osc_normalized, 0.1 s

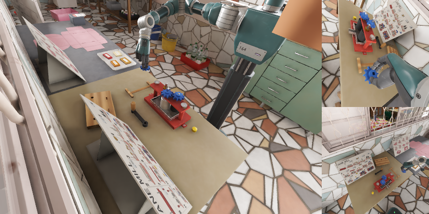R 398 -426 118, 0 -1 -100, 75 66 -1, 20, tips 15 29 124, 24 64 125, 6 63 125, -10 41 57, -22 41 52. Base. Camera 976 153 592, -57 -42 -71, -67 74 11

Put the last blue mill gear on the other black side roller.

[0.035, 0.116, 0.039, -0.001, -0.001, -0.144, 0.89, 0.000, 0.000, 0.000, 0.000, 0.000, 0.000, 0.000, 0.000, 0.000, 0.000, 0.000, 0.000, 0.000, 0.000, 0.000, 0.000, 0.000, 0.000]
